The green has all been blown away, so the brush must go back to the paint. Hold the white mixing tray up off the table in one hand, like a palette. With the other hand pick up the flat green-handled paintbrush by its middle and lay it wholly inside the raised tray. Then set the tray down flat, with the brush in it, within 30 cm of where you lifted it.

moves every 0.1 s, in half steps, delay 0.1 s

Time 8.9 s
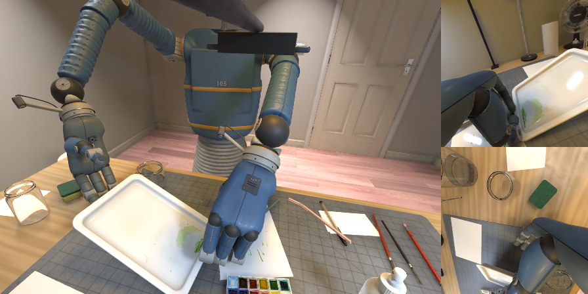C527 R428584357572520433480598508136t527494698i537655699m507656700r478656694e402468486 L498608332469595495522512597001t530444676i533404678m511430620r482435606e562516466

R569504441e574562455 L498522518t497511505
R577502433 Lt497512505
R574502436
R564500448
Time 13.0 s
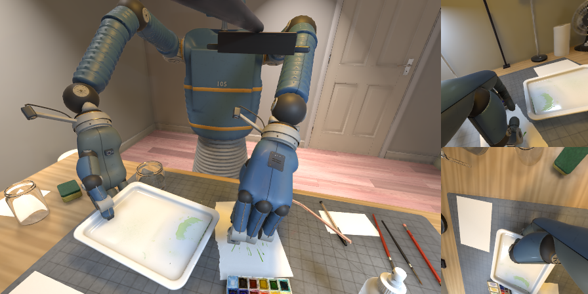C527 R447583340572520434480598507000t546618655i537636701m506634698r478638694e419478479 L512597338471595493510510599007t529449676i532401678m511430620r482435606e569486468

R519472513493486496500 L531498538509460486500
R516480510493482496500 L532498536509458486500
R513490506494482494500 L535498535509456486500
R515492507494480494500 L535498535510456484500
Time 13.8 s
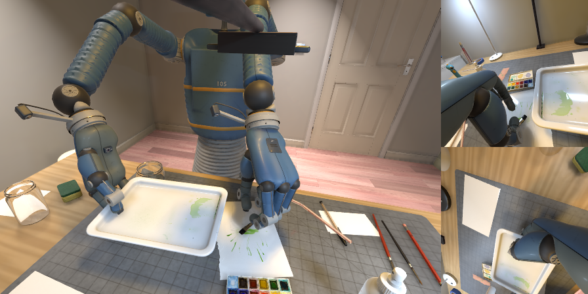C527 R453579343586511450484599496000t545618655i537637701m506633698r478638694e413484478 L524598350486599492459501591007t529449676i532401678m511430620r482435606e531475482

R511494506493486496500 L533500534509458486500e494530492
R507494504495490496500 L531502534509458486500e501536485
R504494506 L531500534508458488500e505540480
L530502536510458489500e509546480
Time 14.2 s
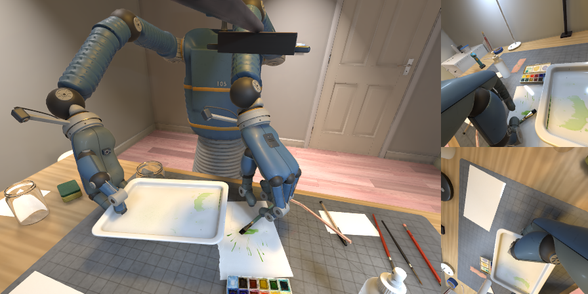C527 R455579344589509455486599492000t545618655i537637701m506633698r478638694e412488477 L529598355494600494440501580007t529449676i532401678m511430620r482435606e528475483

R503492505499500497500 L529508533510462491500e511556474
L526516530508468490500e512562472
L518524521506478494500e516562472
L510530514e518558472
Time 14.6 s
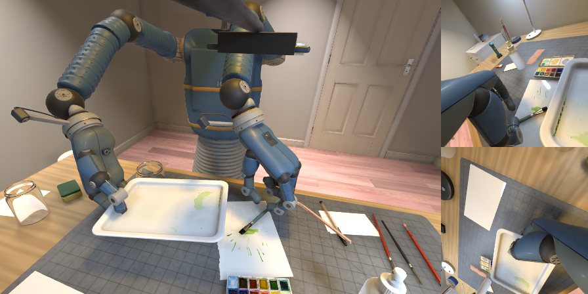C527 R455579344589508456487599492000t545618655i537637701m506633698r478638694e411488477 L534600360501600497423502564007t529449676i532401678m511430620r482435606e528479482

L504522506e516548478
Le515538482
L501500504500500500500
hold
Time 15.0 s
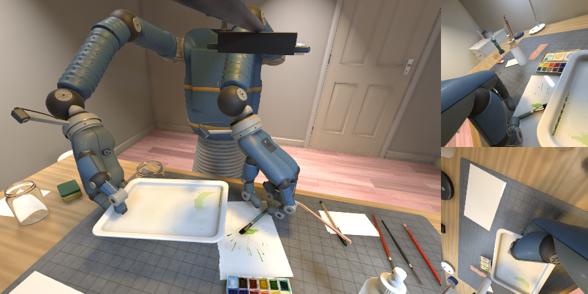C527 R455579344589508456487599492000t545618655i537637701m506633698r478638694e411488477 L534604361502600499421502562007t529449676i532401678m511430620r482435606e529483480

hold
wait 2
L503494503
L504492506
hold
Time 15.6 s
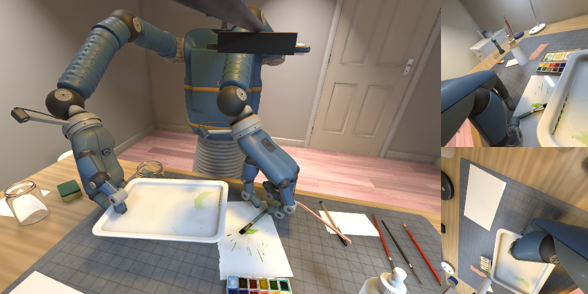C527 R455579344589508456487599492000t545618655i537637701m506633698r478638694e411488477 L534604361502600499421502561007t529449676i532401678m511430620r482435606e528483480

hold
hold
hold
L501504503500498500500
R503494503500500500500 L501512503e521542475
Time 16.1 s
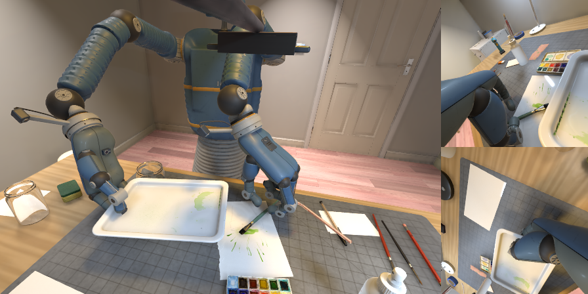C527 R455579344589508456487599492000t545618655i537637701m506633698r478638694e411488477 L535604361502600499421502561007t529449676i532401678m511430620r482435606e528482480

L500524500500496500500e528552474
R505492504501500503500 L502528501e532554469
R505492504501500504500 L502526501e527550475
R505492504 L503520503e524544479
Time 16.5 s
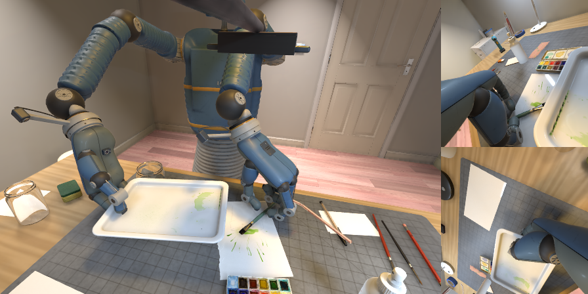C527 R455579344589509456486599492000t545618655i537637701m506633698r478638694e412488477 L534607361502600499420502560007t529449676i532401678m511430620r482435606e531486478

R505492504499500502500 L501508503
L499502504499500502500
R501496503500500500500 Li500499501
R501496503 L501502504
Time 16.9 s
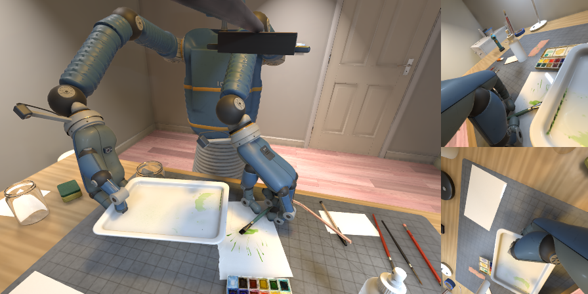C527 R456578344589512456483598492000t545618655i537637701m506633698r478638694e413486477 L535610361502600499420502560007t529449676i532402678m511430620r482435606e533487477

hold
hold
hold
Lt500495500i500504501
hold
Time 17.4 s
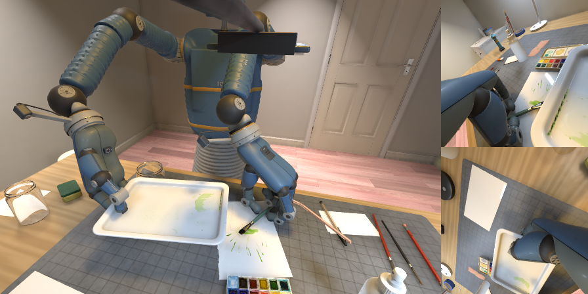C527 R456579344589512456483598492000t545618655i537637701m506633698r478638694e414487477 L535610361502600499420502560006t529448676i532402678m511430620r482435606e533487477

Lt500495500i500504501
Lt500497500i500505500
Lt500498500
Lt500497500i500504501
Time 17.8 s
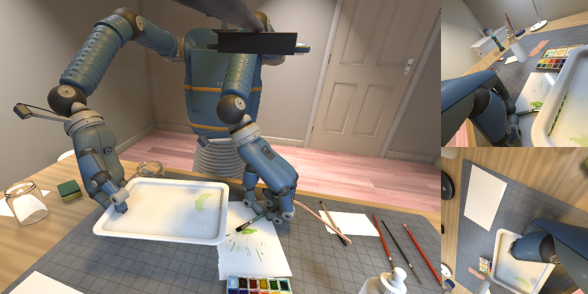C527 R456579344589512456483598492000t545618655i537637701m506633698r478638694e414487477 L535610360502600499420502559000t529443676i533407678m511430619r482435606e533487477

Lt500497500i500504501
Lt500496500i500504501
Lt500500499i500501500
Lt500498499i500503499m500500499r500500499
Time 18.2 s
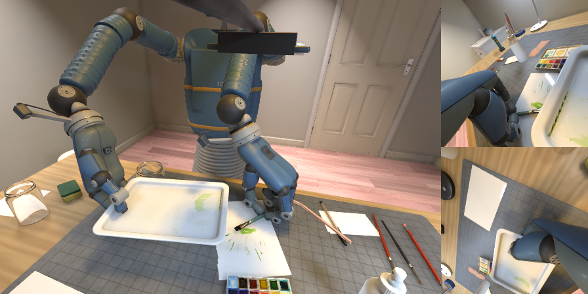C527 R456579344589512456483598492000t545618655i537637701m506633698r478638694e414486477 L535609360502600499420502559000t529441677i533410679m511430619r482435606e533487477

Lt501496498i501504498m500501495r500500495
hold
L500500506m500501495r500500495
L500496506t500497499m500500495r500500495
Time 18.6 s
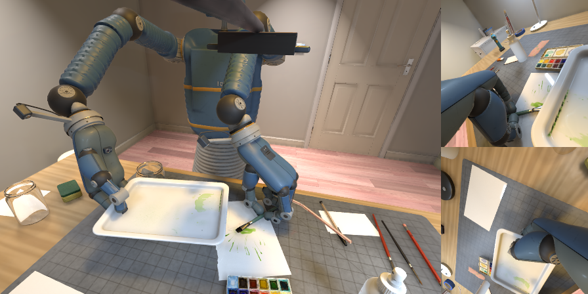C527 R456579344589512456483598492000t545618655i537637701m506633698r478638694e414487477 L535610361502600499420502559000t530440676i533411678m511431615r482435602e533487477

L500490506m500500495e518524485
L501482504m500500495r500499496e523520482
L501472503m500500495r500499496e529512484
L501462503e530506485
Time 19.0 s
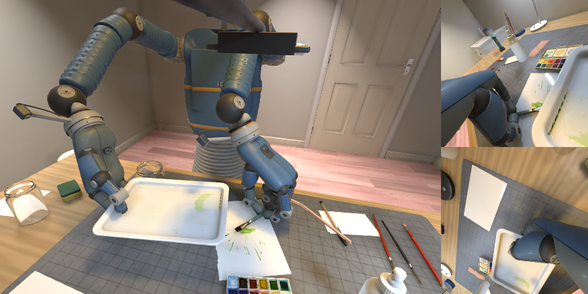C527 R456579344589512456483598492000t545618655i537637701m506633698r478638694e414486477 L535608361502600499420502559000t530440676i533411678m511431608r482434596e535485476

L501454504m500499497r500498497e534500486
L503452505e535502484
R501494504 L503458503m500498498r499498499e532506486
R501494504 L501472503
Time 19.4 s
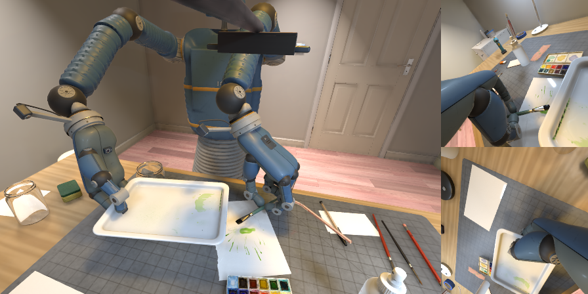C527 R456579344589512456483598492000t545618655i537637701m506633698r478638694e414486477 L534600361502600499420502560000t530440676i533411678m511430605r482432593e540479476

hold
hold
hold
hold
L504486501500502500500
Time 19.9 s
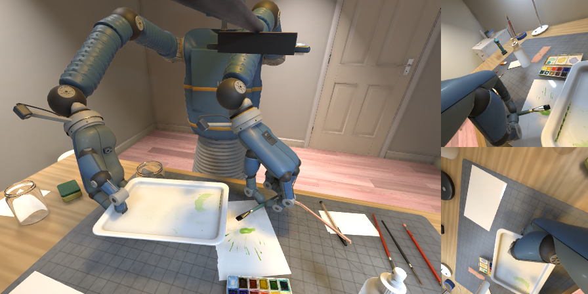C527 R456579344589512456483598492000t545618655i537637701m506633698r478638694e414486477 L534599361502600499420502560000t530440676i533411678m511429604r481432593e541479476

L506474500500504500500
L511450498497510501500
L512430496497516501500
L501412490497524501500
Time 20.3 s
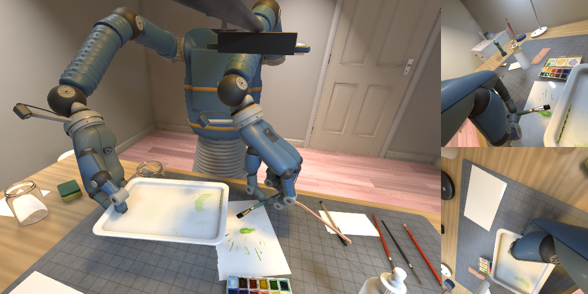C527 R456579344589512456483598492000t545618655i537637701m506633698r478638694e413486477 L535595360502600498422502563000t530440676i533411678m511429604r481432593e542473478

L478404484497532501500
L443416481496536501500e514484503
L412438481496538501500e499508496
L390466482496536501500e485534489
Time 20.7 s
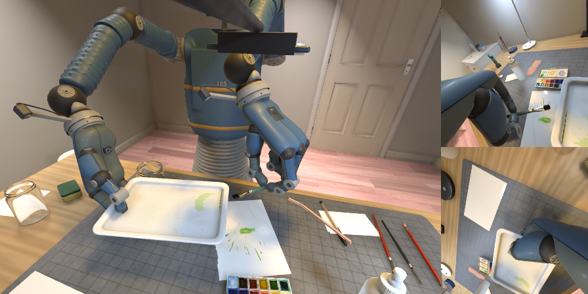C527 R456578344589512456483598492000t545618655i537637701m506633698r478638694e413486477 L532581357501600497433503575000t530440676i533411678m511429604r481432593e545464481

L381484483496534501500e475552485
L378500486495532503500
L378504486495530503500
L378508486495530503500
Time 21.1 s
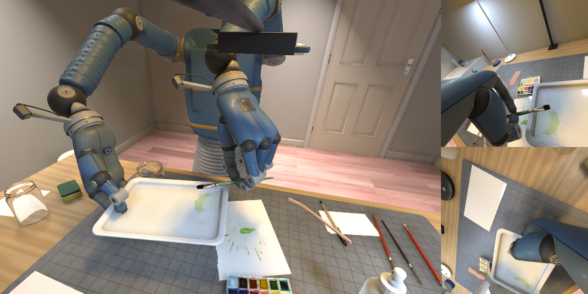C527 R456579344589512456483598492000t545618655i537637701m506633698r478638694e414486477 L509577353500600495453505588000t530440676i533411678m511429604r481432593e539470480

L378510486495530503500
L377512488494528504500
L383512490494528504500
L399520493494524504500
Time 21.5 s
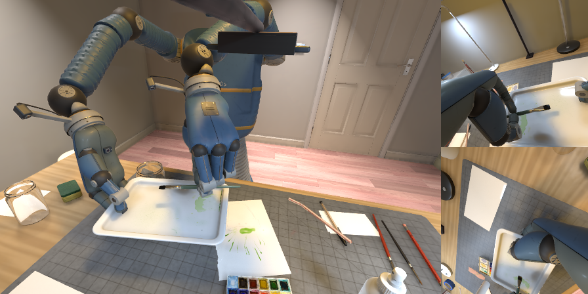C527 R456579344589512456483598492000t545618655i537637701m506633698r478638694e414486477 L487579350499600494469506595000t530440676i533411678m511429604r481432593e532482479

L421530496495520503500
L453538501
L480540504
L498534506
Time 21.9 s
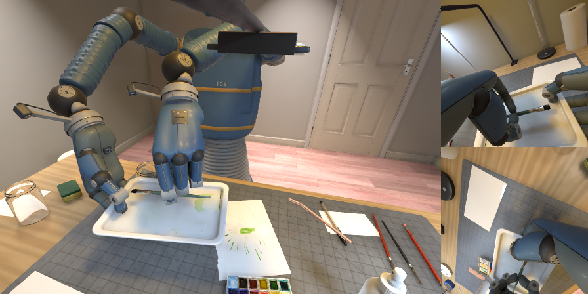C527 R455579344589512456483598492000t545618655i537637701m506633698r478638694e414486477 L473584348499600493480507598000t530440676i533411678m511429604r481432593e527494478

L504524506
L504514508
hold
hold
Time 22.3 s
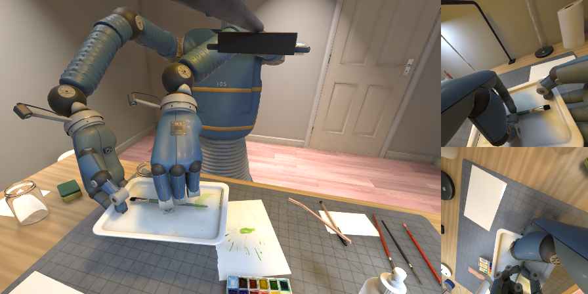C527 R456579344589512456483598492000t545618655i537637701m506633698r478638694e414486477 L473589348497600492480507598000t530440676i533411678m511429604r481432593e527496478

hold
hold
hold
Li500503499
Lt500499500i500501500
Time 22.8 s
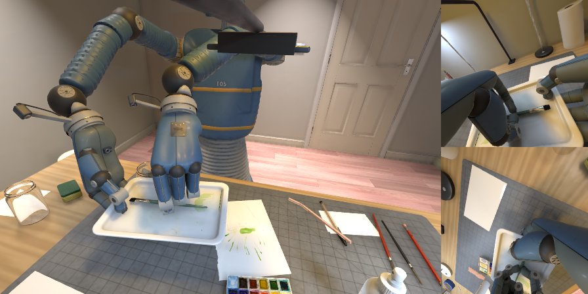C527 R455579344589512456483598492000t545618655i537637701m506633698r478638694e414486477 L473589348497600492480507598000t530440676i533411679m511429604r481432593e527496478

Lt500501500i500499500
Lt500502500i500498500
Lt500504500i500496500
Lt500508500i499492500m500501504r500501503
